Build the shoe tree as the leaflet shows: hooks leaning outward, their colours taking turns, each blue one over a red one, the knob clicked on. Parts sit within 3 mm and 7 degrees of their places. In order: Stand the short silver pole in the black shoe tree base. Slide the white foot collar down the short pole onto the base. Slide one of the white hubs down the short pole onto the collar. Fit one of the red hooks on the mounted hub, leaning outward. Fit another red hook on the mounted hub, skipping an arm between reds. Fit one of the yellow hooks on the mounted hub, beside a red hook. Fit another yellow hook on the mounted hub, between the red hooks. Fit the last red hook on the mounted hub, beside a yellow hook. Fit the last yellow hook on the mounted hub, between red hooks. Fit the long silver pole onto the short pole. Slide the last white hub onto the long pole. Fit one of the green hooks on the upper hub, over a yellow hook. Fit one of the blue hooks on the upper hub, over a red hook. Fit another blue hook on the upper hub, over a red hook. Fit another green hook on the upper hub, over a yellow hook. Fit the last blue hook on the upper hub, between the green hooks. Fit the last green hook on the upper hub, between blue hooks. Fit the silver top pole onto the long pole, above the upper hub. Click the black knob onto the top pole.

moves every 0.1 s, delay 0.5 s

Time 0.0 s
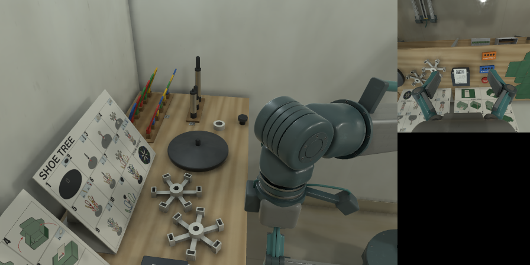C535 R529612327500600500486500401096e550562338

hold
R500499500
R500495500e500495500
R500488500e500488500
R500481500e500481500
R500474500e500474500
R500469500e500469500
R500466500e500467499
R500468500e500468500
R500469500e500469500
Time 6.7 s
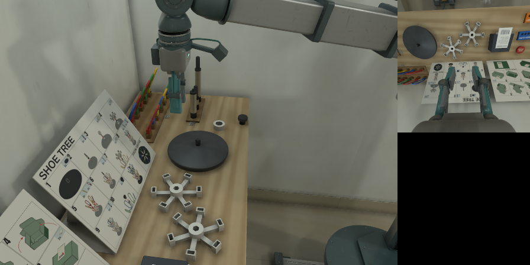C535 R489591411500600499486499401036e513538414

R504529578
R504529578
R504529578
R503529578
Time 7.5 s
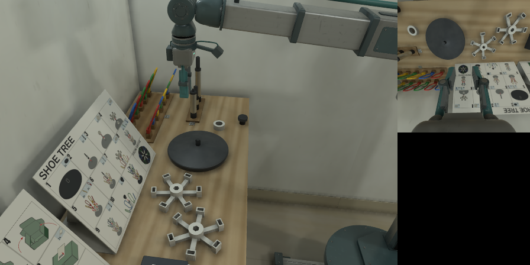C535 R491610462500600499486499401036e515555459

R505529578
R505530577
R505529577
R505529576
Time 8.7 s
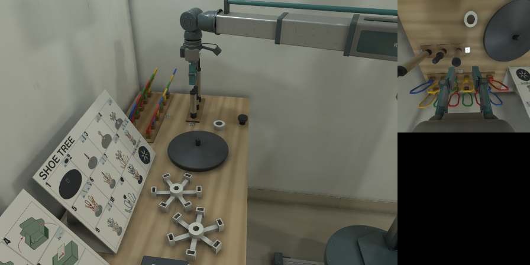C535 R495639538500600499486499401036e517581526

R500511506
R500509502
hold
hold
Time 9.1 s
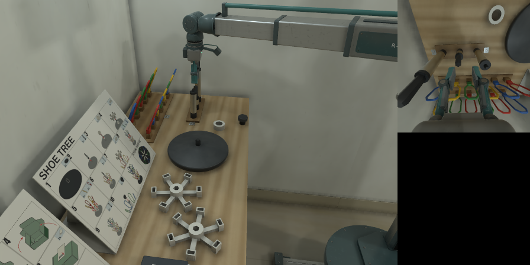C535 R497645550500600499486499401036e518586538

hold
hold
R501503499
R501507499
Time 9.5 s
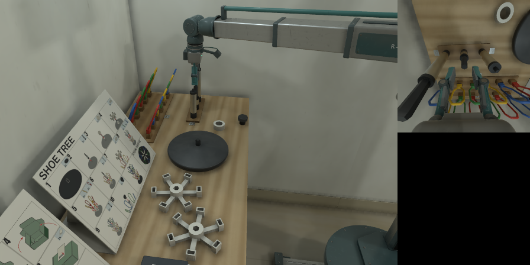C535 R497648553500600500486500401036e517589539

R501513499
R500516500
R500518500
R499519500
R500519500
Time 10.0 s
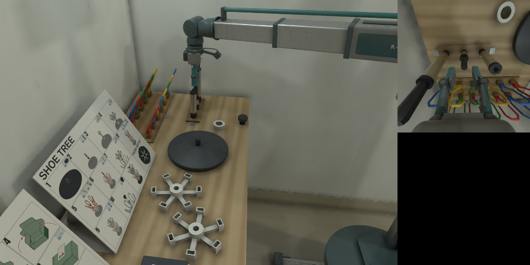C535 R497650552500600500486500401036e518590539

R500519500
R500515500
R500510500
R500506500
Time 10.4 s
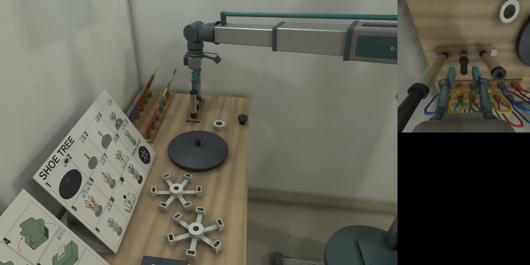C535 R497655552500600500486500401036e518595539

hold
R500501500
R500500500500500500464
hold
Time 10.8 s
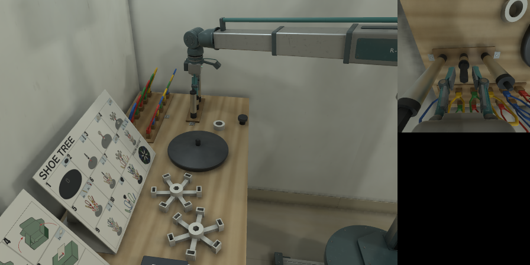C535 R497660552500600500486500401036e517599539

hold
hold
hold
hold
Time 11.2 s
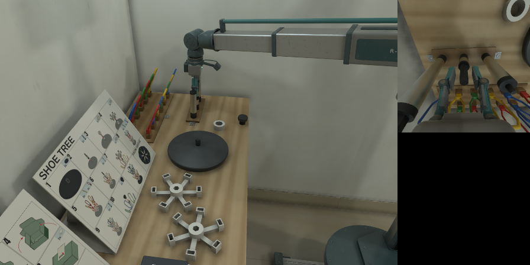C535 R497661552500600500486500401036e517600539

hold
hold
R500498500
R500495500
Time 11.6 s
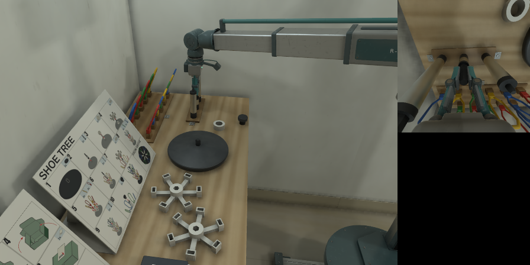C535 R497661552500600500486500401015e517600539

R500490500
R500485500
R500481500
R502478498
R510473489
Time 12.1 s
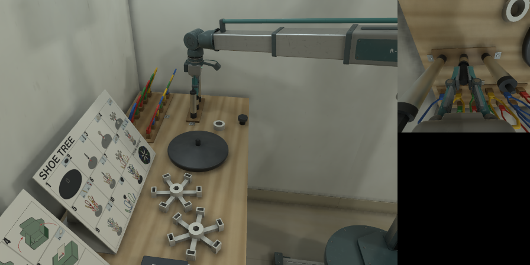C535 R497660552500600500486500401015e517600539

R518467478
R524464466500499500500
R525463458
R520467450500498500500
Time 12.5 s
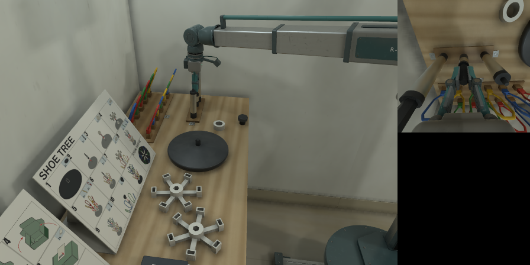C535 R497655552500600500486500401015e518595539

R514471444500498500500
R506475437
R499480431500498499500
R492484429500498500500
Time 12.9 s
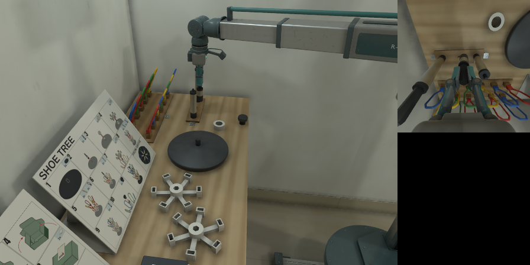C535 R503644543500600500486500401015e525585530

R487487428500497500500
R485490428499497500500
R483491428
R485492429499498500500
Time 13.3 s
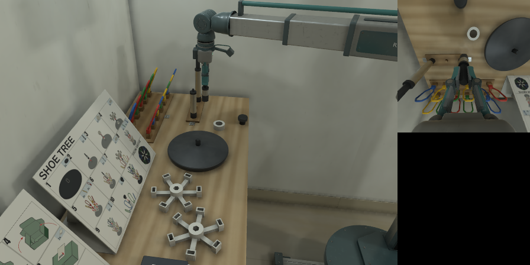C535 R506635523500600500488500401015e529577512

R488492432
R493493445
R497494461
R499497479
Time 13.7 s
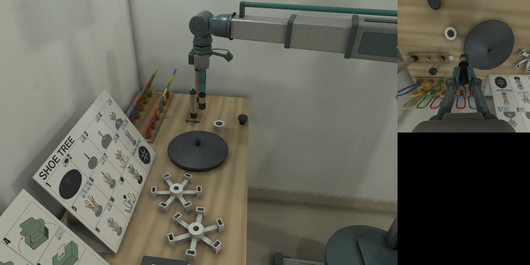C535 R501631497500600500492500400015e525574491

hold
R500500497
hold
hold
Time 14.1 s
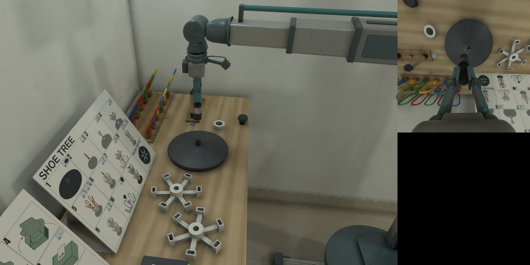C535 R499629480500600500493500400015e523572474

R501506499
R501514499
R501525499
R501532500500501500500
R501537500
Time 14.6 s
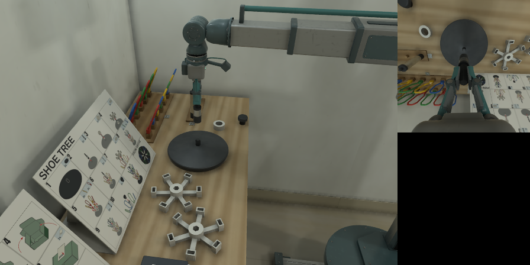C535 R499628478500600500493500400015e523571472

R501537500
R500531500
R500524500
R500516500
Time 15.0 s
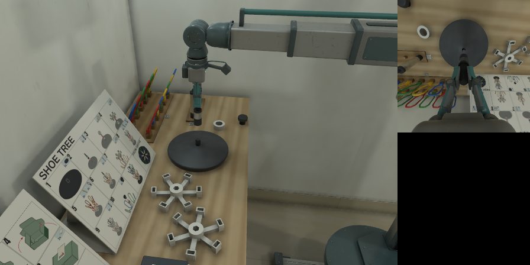C535 R499633478500600500493500400015e523577472

R500512500
R500509500
R500508500
R500509500
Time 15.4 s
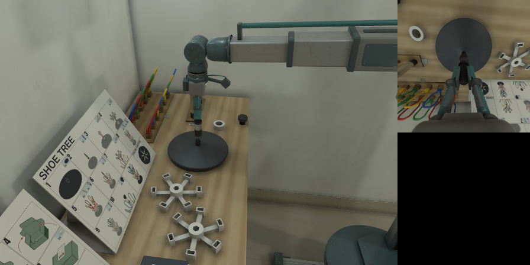C535 R499646478500600500492500400015e523586472

R500510500
R500511500
R500511500
R500509500
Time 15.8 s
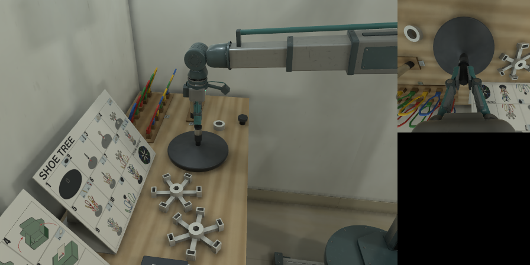C535 R499649478500600500492500400015e523590472

R500507500
hold
hold
hold
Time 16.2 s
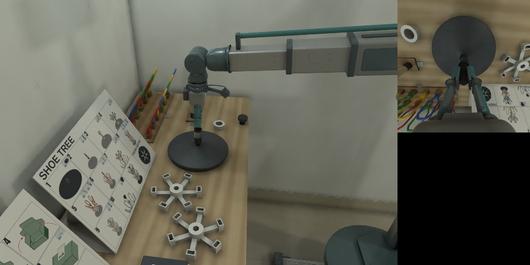C535 R499653478500600500492500400015e523593472

hold
R501500500501500500521
hold
hold
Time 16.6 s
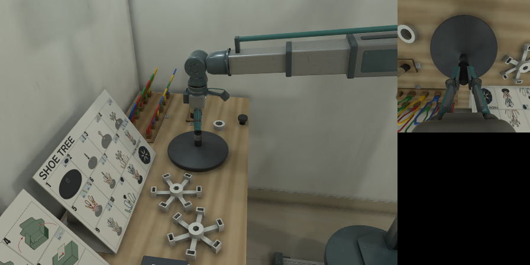C535 R499655478500600500492500400015e523594472

R500500500
hold
hold
R500497500
R500492500
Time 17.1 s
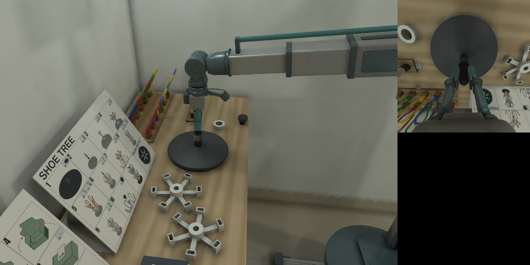C535 R499655478500600501492501400028e523594472

R500482500
R500471500
R500465502
R501466505
R502474517500500498500
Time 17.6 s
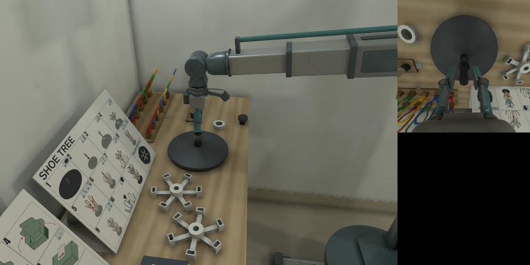C535 R499654478500600501492501400036e523593472

R503486532500499496500
R505498547500498492528
R507510556501496487500
R510521557501494482500
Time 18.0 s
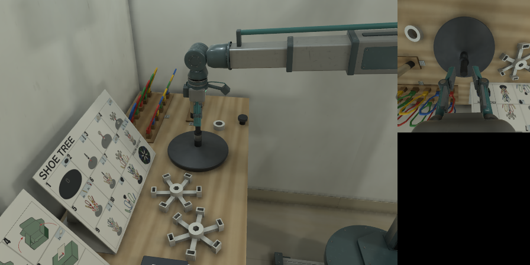C535 R499644478500600501492501400036e523585472

R512533553501492478500
R516543548501491475500
R521553543500491472500
R524558537500491473500
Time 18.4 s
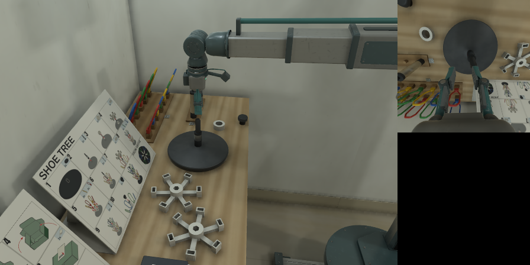C535 R501641491507600501494501400038e521583483

R527560532500492476500
R525552523500494482500
R520538514500497489500
R513522506
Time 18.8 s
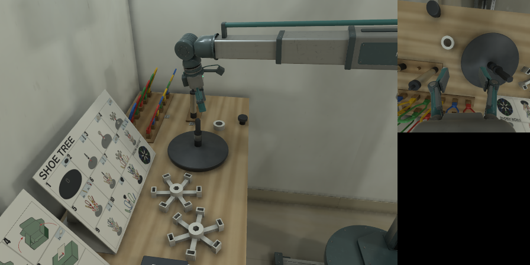C535 R505652506529596503502503400064e510597497

R507510502
hold
hold
hold
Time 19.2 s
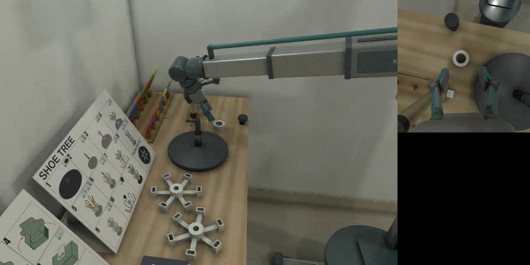C535 R514672516553584506511500401064e506617504

R501503500
R503506501
R506511501
R508513502
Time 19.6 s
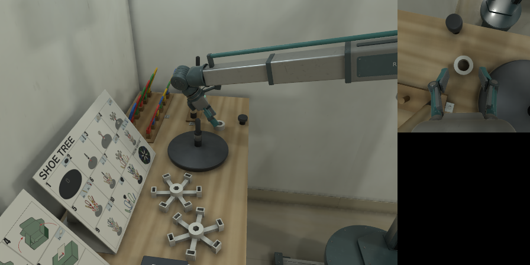C535 R516674517554584506512500401064e507620504

R510515501
R510515501
R508513501
R505509501
hold
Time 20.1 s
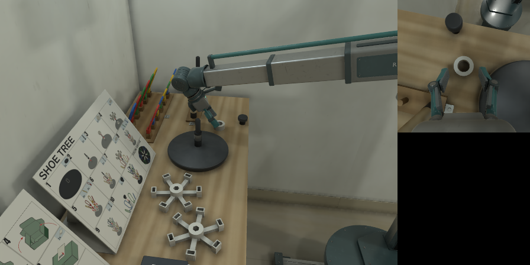C535 R517676517554584506512500401064e508622504

R501502500
hold
R500500500500499500460
R500500500500499500460
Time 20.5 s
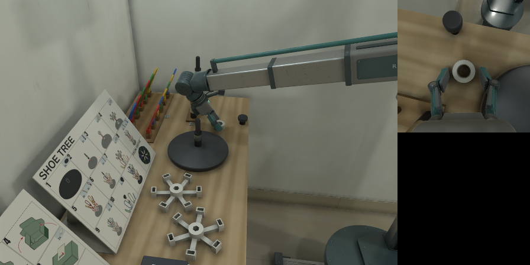C535 R520681517554584506511500401064e511626505

R500500500500500500460
R500500500500500500460
R500500500500500500490
R500500500500500500490
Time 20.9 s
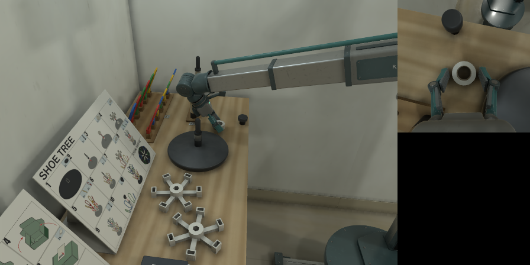C535 R520682517554584506512500401064e511627505

R500500500500500500490
hold
hold
hold
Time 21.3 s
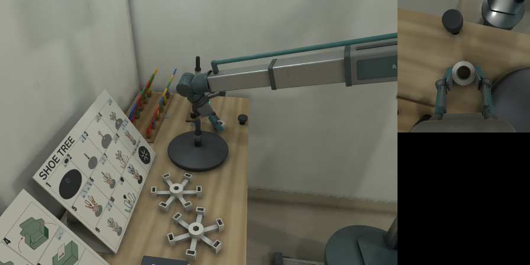C535 R520682517554584507512500401044e511627505

hold
R500497500
R500492499
R499479498
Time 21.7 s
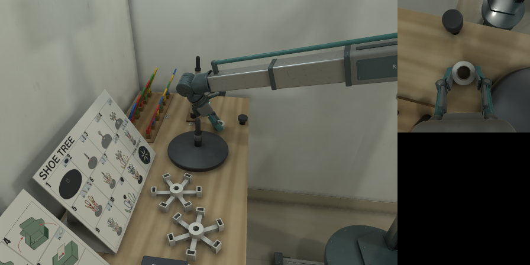C535 R520682518554584507512500401044e511627505

R498465495500499500500
R493451487500497500500
R487444477500494500500
R480440465500492500500
R475441457500490500500
R472443451500489500500
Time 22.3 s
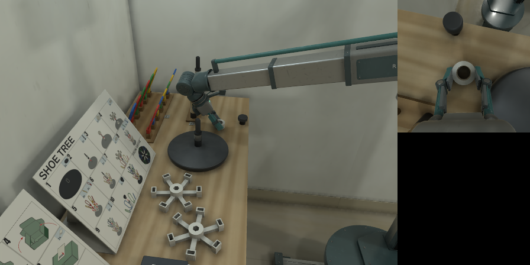C535 R520676517554584507512500401044e511622504

R470446448500489500500
R470455447500489500500
R472467447500491499500
R475484450500493499500
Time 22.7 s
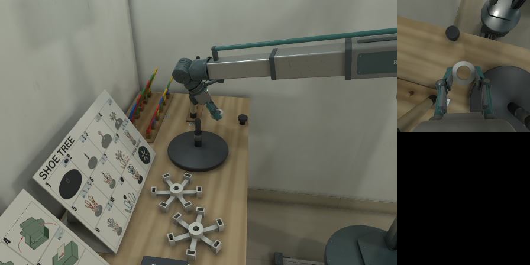C535 R515660509553584510519500402044e507605493

R478498455500495499500
R484510467500496500500
R490517480
R496521492
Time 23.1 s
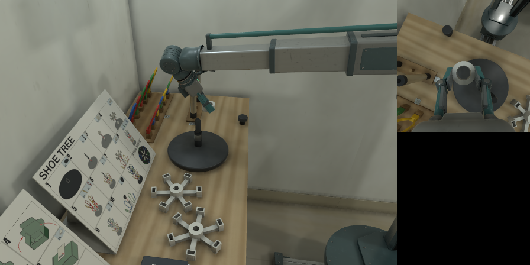C535 R505642490551584518532500405044e500591475

R498523497
R500523499
R500523500
R500521500
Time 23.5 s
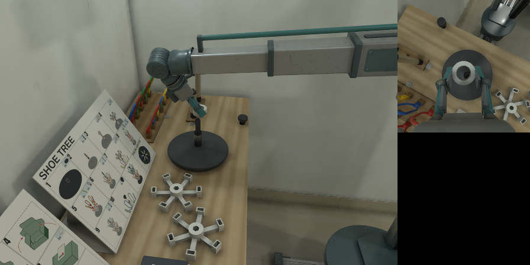C535 R499642479551583521537500407044e494592463

R500520501
R500516500
R500511500
R500506500
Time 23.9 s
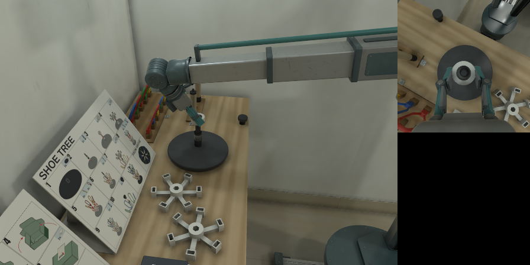C535 R498650477551584521537500407044e494599462

R500503500
hold
hold
hold
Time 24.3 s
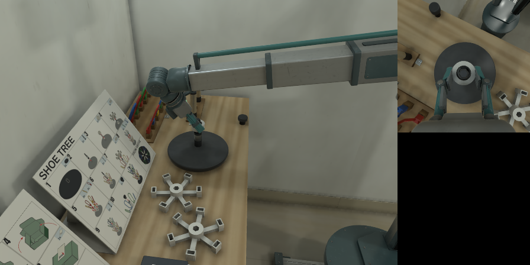C535 R498656478551584521537500407044e494604462

R500501500
R500503500499500500500
R500504499
R500505500
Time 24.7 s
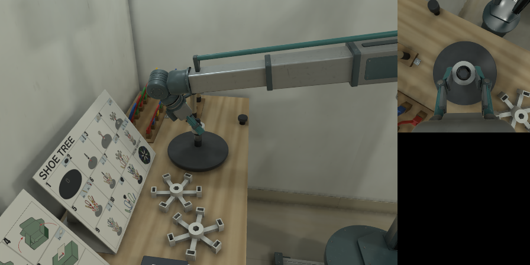C535 R498657478551584521537500407044e494605462

R500505500
R500505500
R500504500
hold
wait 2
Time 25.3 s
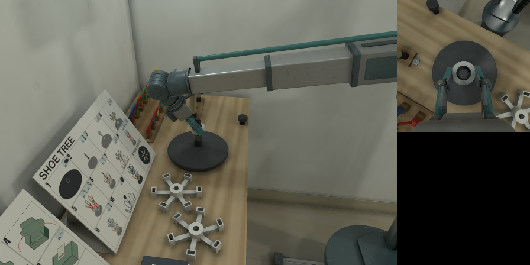C535 R498658477551584520537500407044e494606463

R500505499500492500500
R500510499500485500500
R500515499500478500500
R500516499500476500500
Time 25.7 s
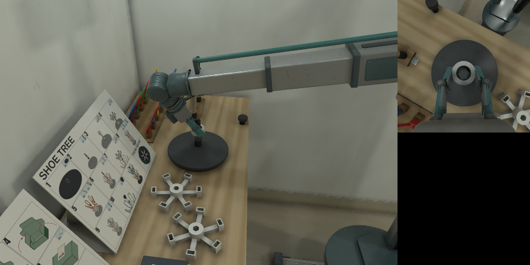C535 R498659477551584520537499407044e494607463

R501515500500475500500
R501513499500475500500
R501510499500475501500
R501507499500476501500
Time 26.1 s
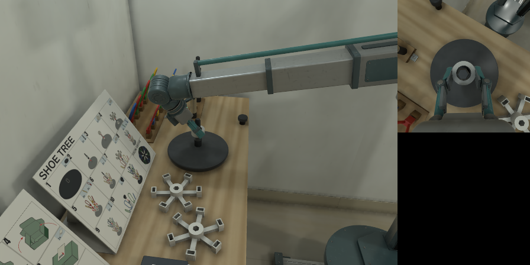C535 R498662477547584528552499415044e495609459

R501504500500476501500
R501505500500476500500
R501505499500475499500
R501505499500475499500
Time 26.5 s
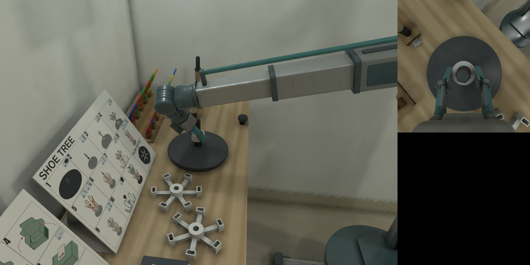C535 R498666477539584538571499430044e501613453

R501504500500475500500
R501500500500476500500
R501499500500476500500
R501499500500477500500
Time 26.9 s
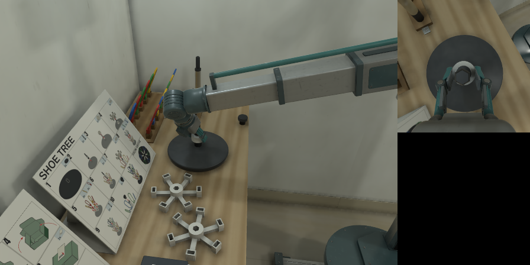C535 R499667477526584547588500452044e508613448

R501499500500483500500
hold
hold
hold
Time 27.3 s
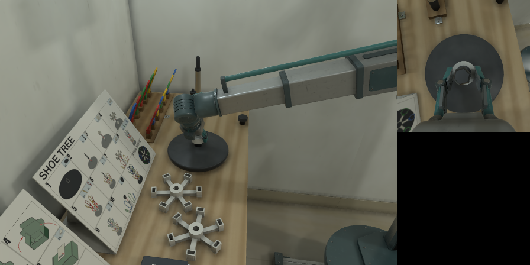C535 R499668477511584553598499482044e516614445

hold
R501503499
R501507499
R501511499
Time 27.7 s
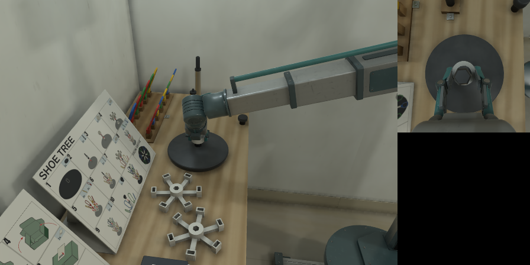C535 R499668477504584554600500493044e521613445

R501514500
R501513500
R501512500
R501509500
R501507500
hold
